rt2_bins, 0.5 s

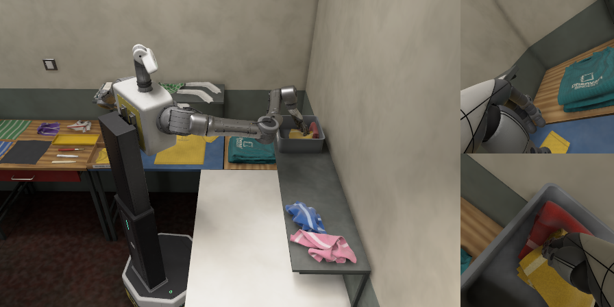R 751 -285 386, -30 25 -92, 71 -59 -39, 33, tips 30 104 102, 27 139 121, 5 167 108, -16 142 118. L 482 324 258, 25 -4 -97, -95 16 -25, 28, tips 15 -29 134, 25 -73 136, 6 -73 135, -11 -73 131. Base. Camera -578 -1371 1485, 51 61 -61, 77 -64 0

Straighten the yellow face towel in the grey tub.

0 117 136 128 128 127 133 179 128 128 128 128 128 128 128 128 128 128 128 128 128 128 128 128 128 128 186 128 128 128 128 128 128 128 128 128 128 128 128 128 128 128
